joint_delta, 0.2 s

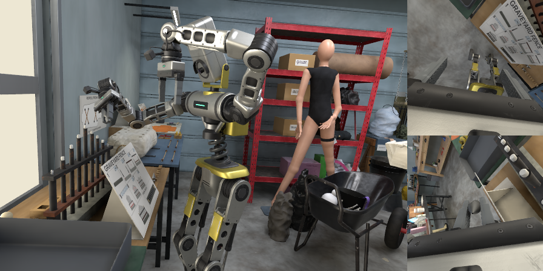R joints 58 35 -31 98 -86 85 24, 491 -94 405, 15 77 -62, 48 -61 -63, 20. L joints 145 44 -113 105 131 -98 56, 358 188 505, 0 0 -100, 0 -100 0, 110. Torso joints 465. Base. Camera 733 967 541, -55 -82 -17, -83 55 7

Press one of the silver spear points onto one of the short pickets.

R593422422386423514496480 B500500500
